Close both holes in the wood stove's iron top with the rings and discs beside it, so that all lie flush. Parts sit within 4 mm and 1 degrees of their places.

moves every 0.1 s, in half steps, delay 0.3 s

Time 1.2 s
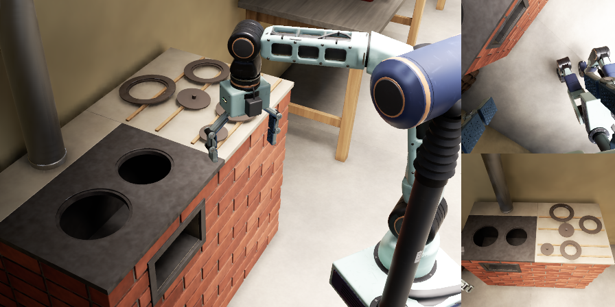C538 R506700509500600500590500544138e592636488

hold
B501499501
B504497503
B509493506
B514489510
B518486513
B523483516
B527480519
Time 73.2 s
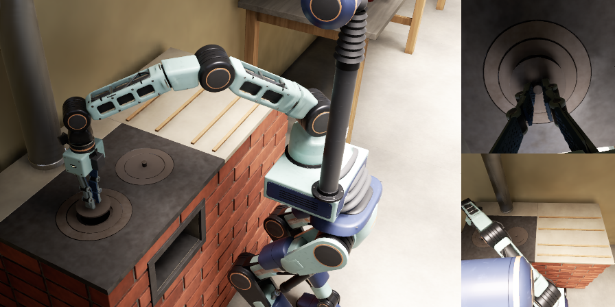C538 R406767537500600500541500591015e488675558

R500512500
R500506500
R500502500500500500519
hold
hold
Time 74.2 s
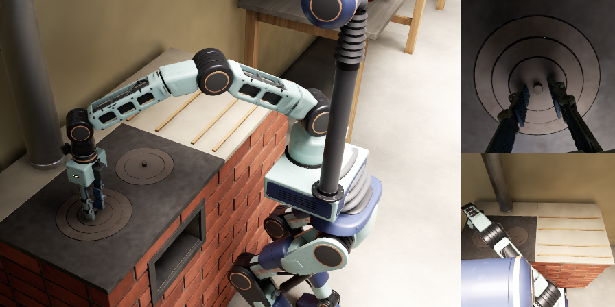C538 R406773537499600501541500591034e488677558

R502482499
R504460498
R507438496
R514424493500500500540
R526416484499500498540
R536416479499500498540
R547422473499500498537
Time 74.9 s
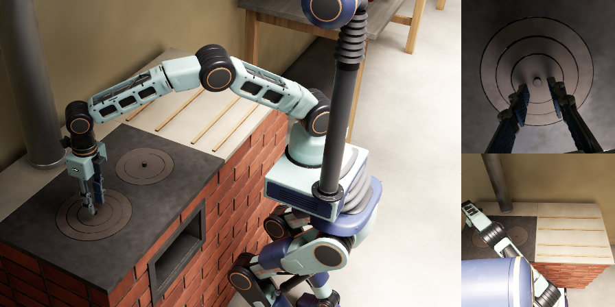C538 R407764536499600501541500591034e491672558

R556430469
R559442467
R556454469
R544468477
R530478484
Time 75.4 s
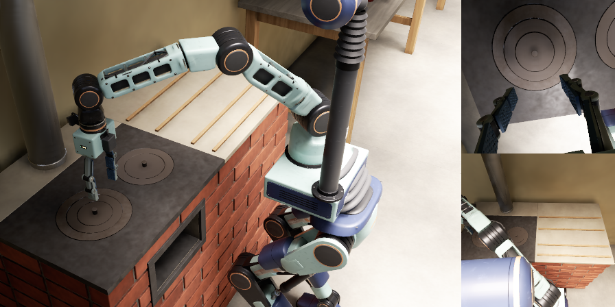C538 R419742530500600500541500591080e503659558

R515490490
hold
hold
hold
hold
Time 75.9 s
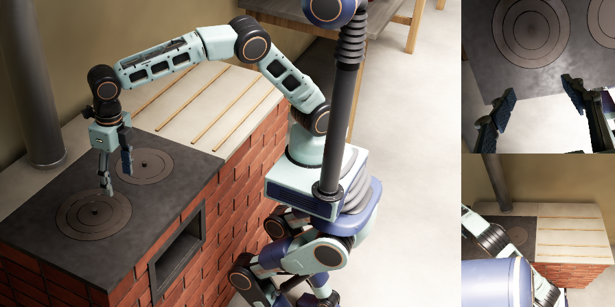C538 R428736525500600500541500591080e509655558

hold
hold
hold
hold
hold
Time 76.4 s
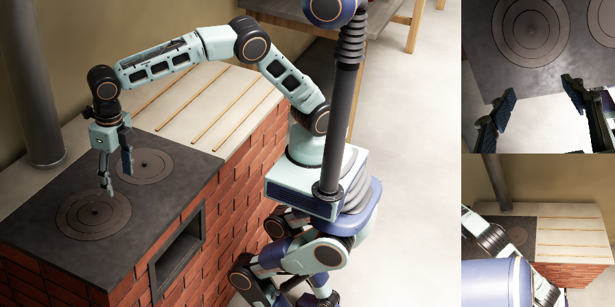C538 R428736525500600500541500591080e509655558

hold
hold
hold
hold
hold
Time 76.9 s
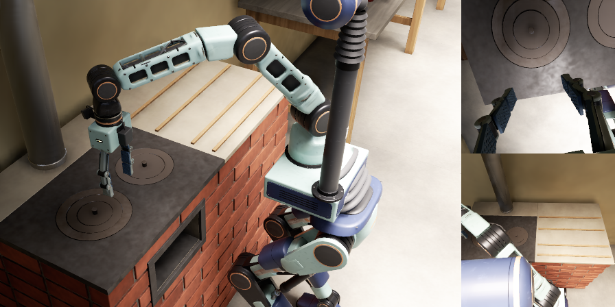C538 R428736525500600500541500591080e509655558

done
